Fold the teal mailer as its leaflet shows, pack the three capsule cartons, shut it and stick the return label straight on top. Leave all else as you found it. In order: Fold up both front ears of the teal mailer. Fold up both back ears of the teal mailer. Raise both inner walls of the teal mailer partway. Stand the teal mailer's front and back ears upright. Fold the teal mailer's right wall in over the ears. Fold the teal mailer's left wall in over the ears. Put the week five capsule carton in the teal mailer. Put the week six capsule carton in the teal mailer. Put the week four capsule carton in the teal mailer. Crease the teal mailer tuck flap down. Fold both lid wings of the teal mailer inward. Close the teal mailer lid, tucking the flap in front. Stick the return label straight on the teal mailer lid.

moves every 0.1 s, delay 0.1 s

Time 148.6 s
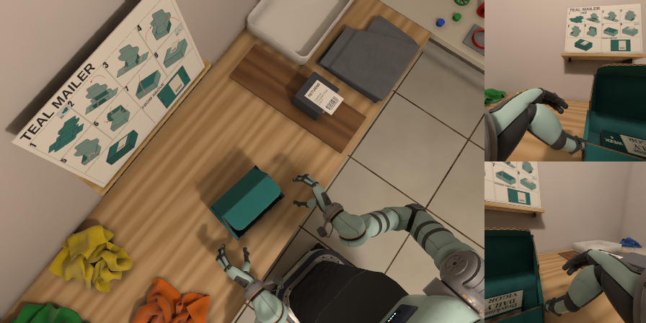C577 R544766286427566517500475597057t512504604i518575605m503574605e639783264 L493770243494556583593533484057t512495605i518426605m504426605e500775135

R503472505502490486500 L482499502493515507500e470460488
R502472504502490486500 L481501505493515507500e474462493
R500472503502489486500 L481502507493515508500e476463497
R497473502501489486500 L481501507493515507500e479464501
R492475501501489486500e469476519 L481501508493515507500
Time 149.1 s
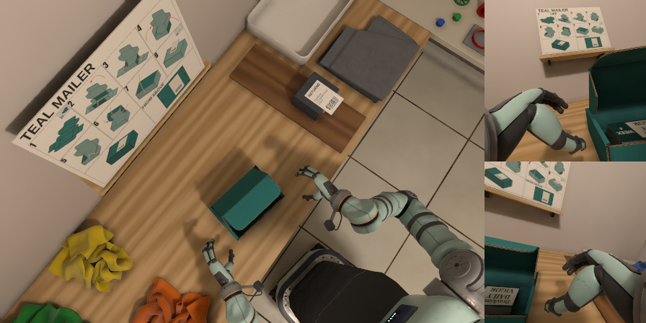C577 R545752289446584507473475593057t512504604i518575605m503574605e629775274 L483771246508567574578542454057t512495605i518426605m504426605e483754129

R487477500502489486500e469471520 L483501509493515507500
R482479498502490486500 L485501510493515507500
R476481497502490486500 L487502512493515507500
R470483495502489486500 L489502514493516507500
R465486493502489487500 L490502515493515507500
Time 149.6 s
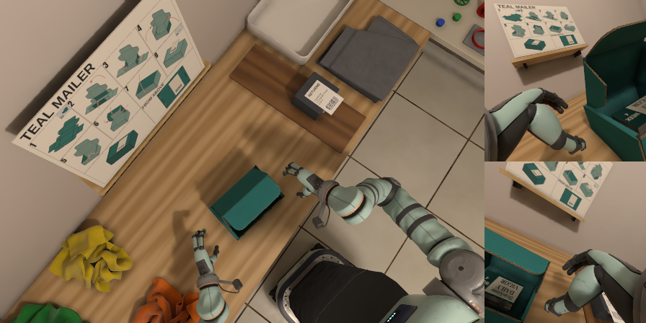C577 R533741288473596500446485583057t512504604i518575605m503574605e606756283 L473774252519579559552543426057t512495605i518426605m504426605e473732138

R463487492501489487500 L492503517493515507500
R462487492501490487500 L494503518493515507500
R460490491502490488500 L495502519493515508500
R459494488502491490500 L496503520493515508500
R460500485501495494500 L496504520492514508500
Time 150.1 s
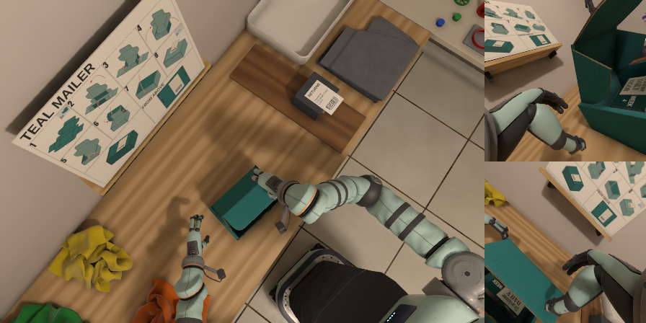C577 R513736285496600500430498572057t512504604i518575605m503574605e589741281 L469777262522587544525539411057t512495605i518426605m504426605e471717154

R465506484500498498500 L497504521492514508500e511482550
R479505490 L502508525494512506500e514497548
R494501496 L507513529495509505500e517507546
R501500499 L507509520497505503500e513508531
L505503507e505507512
